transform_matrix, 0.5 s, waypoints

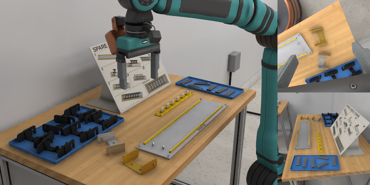R 183 565 1166, 0 0 -100, 1 100 0, 101. Camera -521 1189 1504, 70 -61 -37, -67 -75 -2
matrix: -1.000 0.006 -0.003 0.183 0.006 1.000 -0.001 0.565 0.003 -0.001 -1.000 1.166; gripper: 0.101

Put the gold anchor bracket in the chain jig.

matrix: -0.848 0.530 0.002 0.208 0.530 0.848 0.001 0.550 -0.002 0.002 -1.000 1.074
